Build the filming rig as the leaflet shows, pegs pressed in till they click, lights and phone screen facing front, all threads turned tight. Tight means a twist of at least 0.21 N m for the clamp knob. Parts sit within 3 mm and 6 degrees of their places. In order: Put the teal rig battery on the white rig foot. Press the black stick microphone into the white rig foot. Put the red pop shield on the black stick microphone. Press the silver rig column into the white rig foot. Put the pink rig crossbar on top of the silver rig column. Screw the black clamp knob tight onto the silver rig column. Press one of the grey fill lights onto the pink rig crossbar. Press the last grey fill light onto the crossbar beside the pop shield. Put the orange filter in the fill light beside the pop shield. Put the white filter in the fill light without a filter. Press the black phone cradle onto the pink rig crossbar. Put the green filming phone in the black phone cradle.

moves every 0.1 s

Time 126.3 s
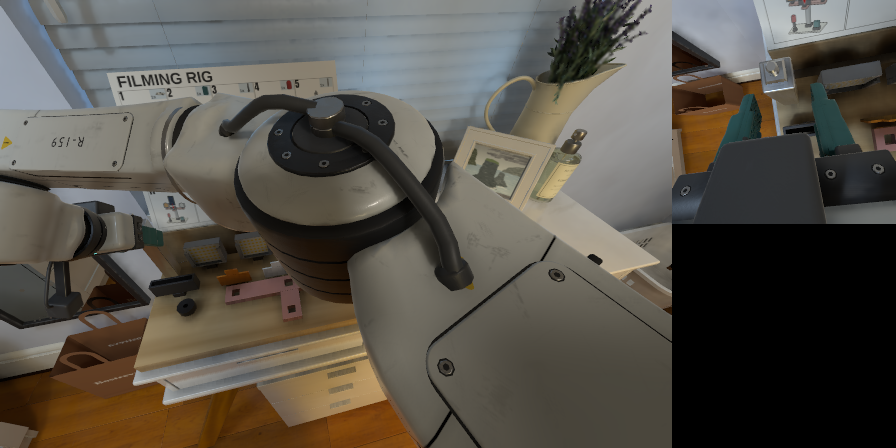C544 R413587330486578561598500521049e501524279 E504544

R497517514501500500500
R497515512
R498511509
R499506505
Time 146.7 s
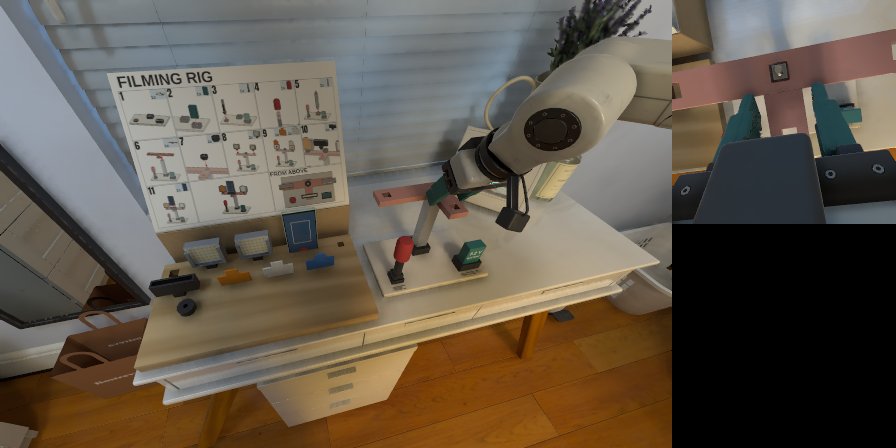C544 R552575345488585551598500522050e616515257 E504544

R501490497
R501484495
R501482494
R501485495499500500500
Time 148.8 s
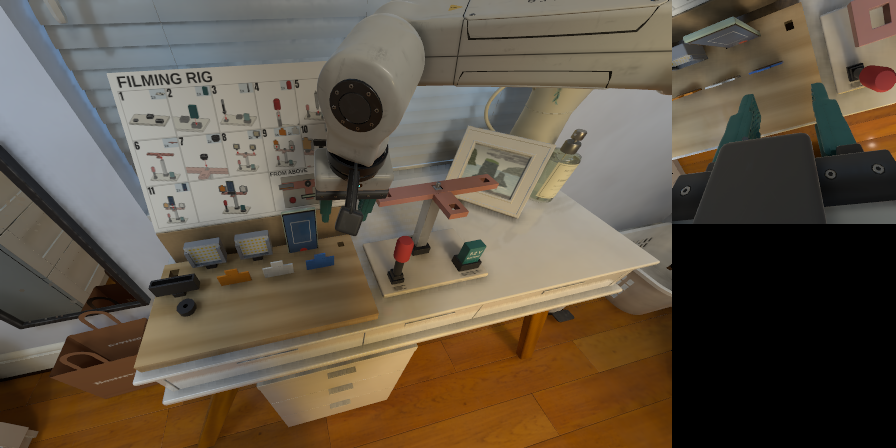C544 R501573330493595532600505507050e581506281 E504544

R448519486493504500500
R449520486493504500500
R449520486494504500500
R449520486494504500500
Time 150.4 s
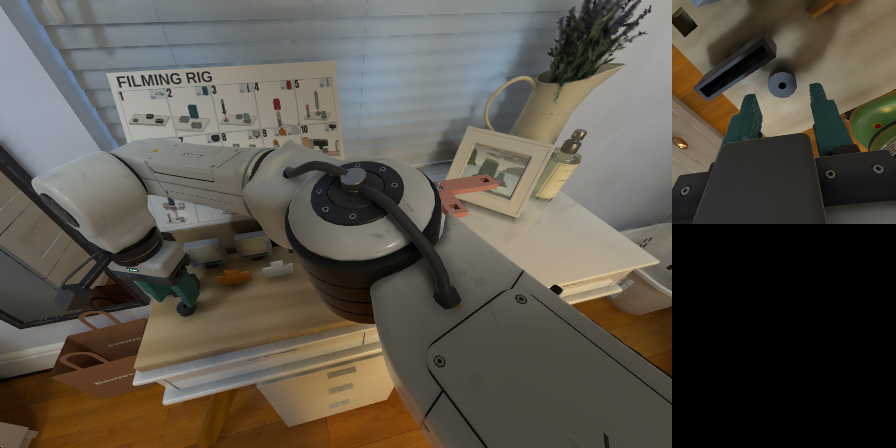C544 R429605311500600500599500483047e505535282 E504544

hold
hold
hold
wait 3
R500511501
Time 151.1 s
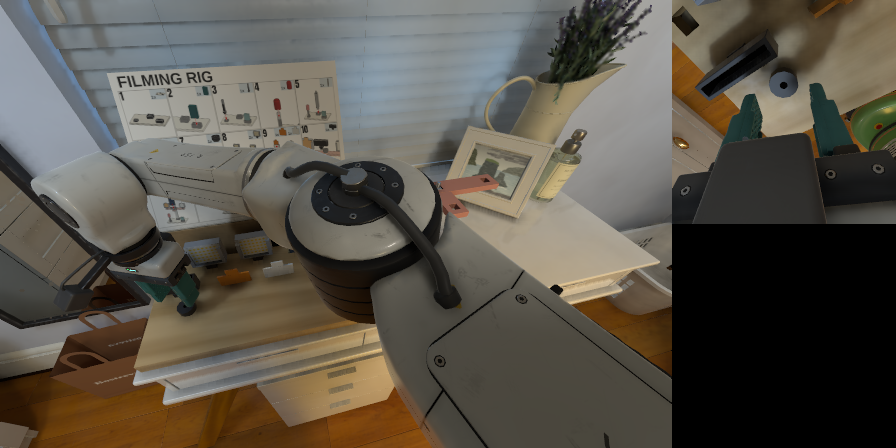C544 R429605311500600500599500483047e506534282 E504544

R500523501
R500528500
R500523499
R501513500
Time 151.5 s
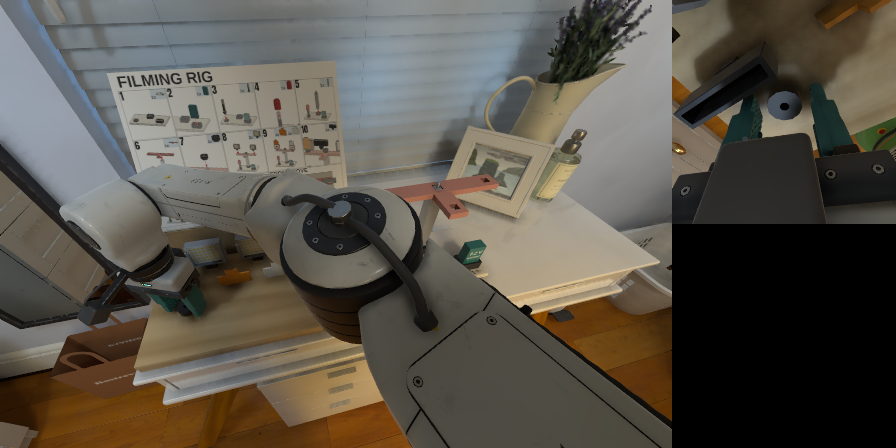C544 R429615311500600500599500483047e504540281 E504544

R501505500
hold
R500500500500500500471
hold
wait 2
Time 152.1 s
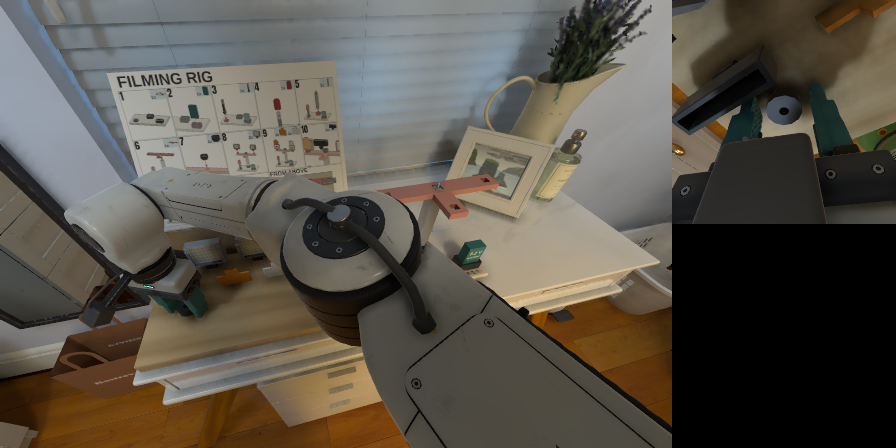C544 R429616312500600500599500483047e504541281 E504544

hold
hold
hold
hold
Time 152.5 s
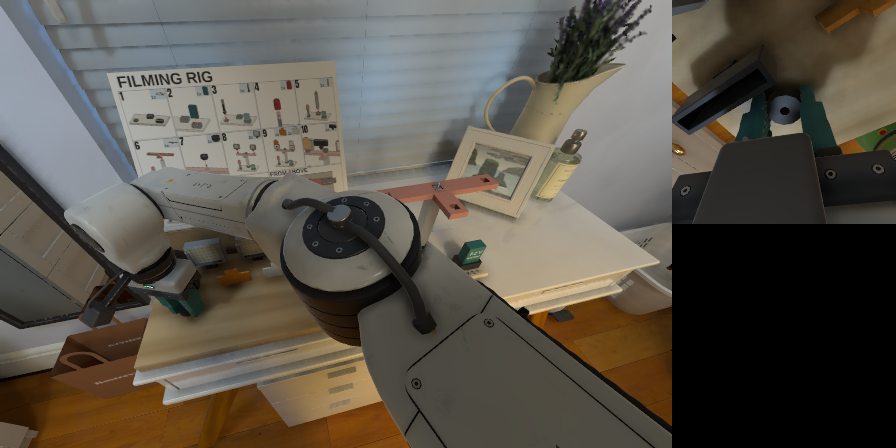C544 R429616312500600500599500483030e504541281 E504544

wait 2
R500494500
R500487500
R500477500
R502471500500501500500
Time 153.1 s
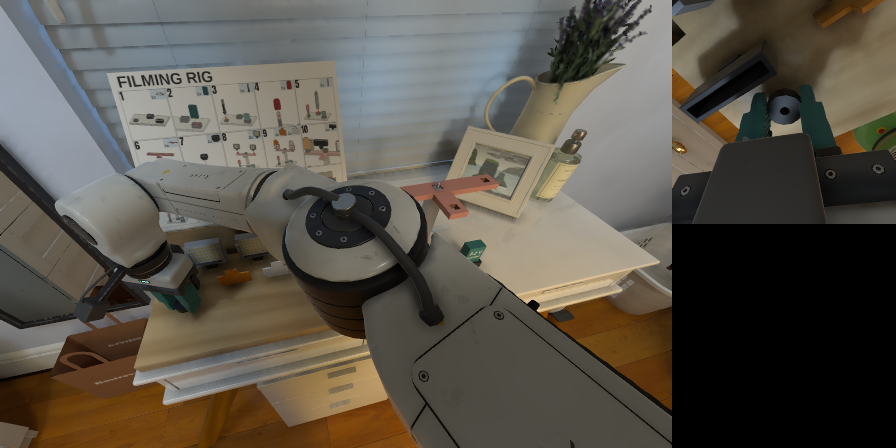C544 R429611312500600500599500483030e505538281 E504544

R512469503500503500500
R523470508499504500500
R535471513499504500500
R543472515500504500500
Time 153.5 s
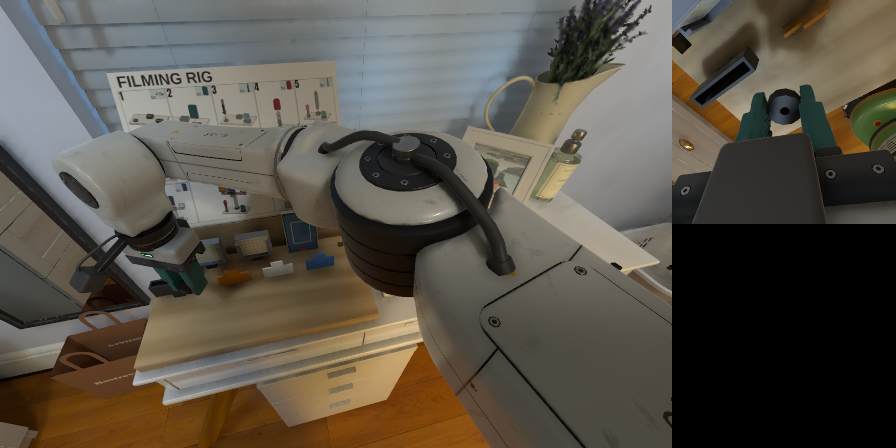C544 R436600314500600500598500479030e515530286 E504544

R548474516500504499500
R548476516499504499500
R548477517499504500500
R549477517500504500500
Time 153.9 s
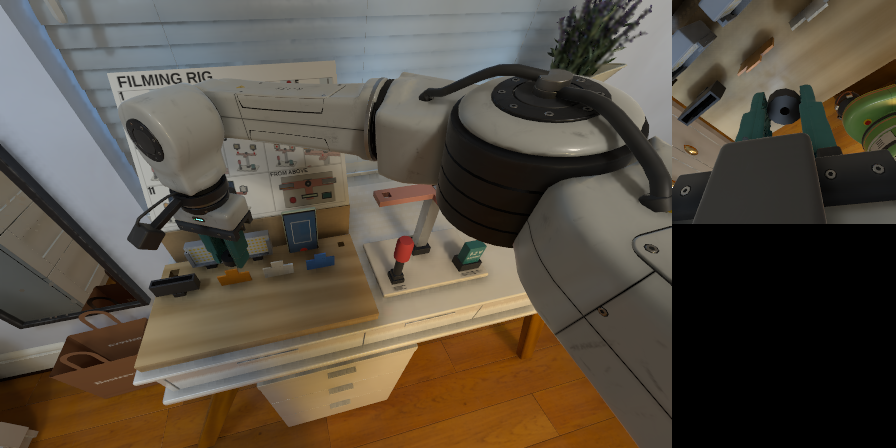C544 R458588321500600500596500473030e535523290 E504544

R550478517500504499500
R549478517500505499500
R549478517499505500500
R549478517499504500500
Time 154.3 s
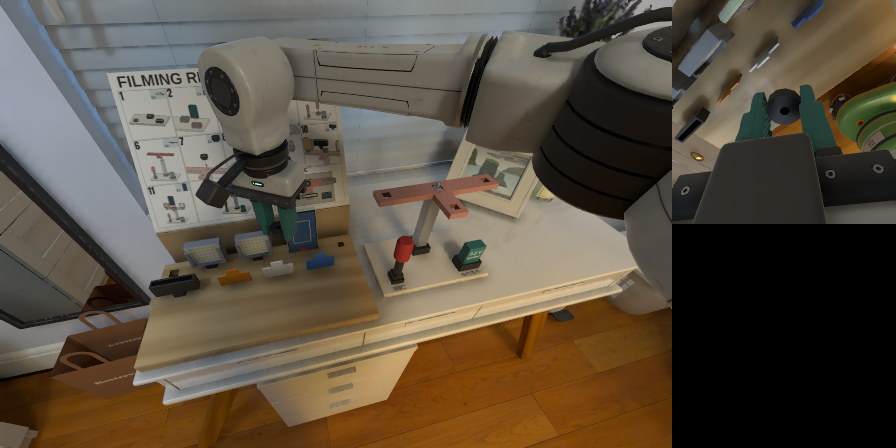C544 R479579328500600500594500466030e552517290 E504544

R550480517500504500500
R550480517500504500500
R551481517500504500500
R551483518500504499500
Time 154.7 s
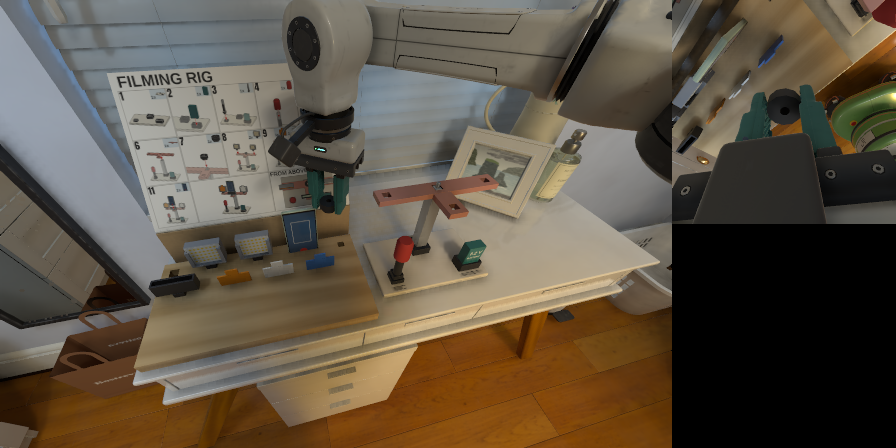C544 R500570336500600500592500461030e567513287 E504544

R551485518500504499500
R551486518500504500500
R552489519500504500500
R552492518500504500500
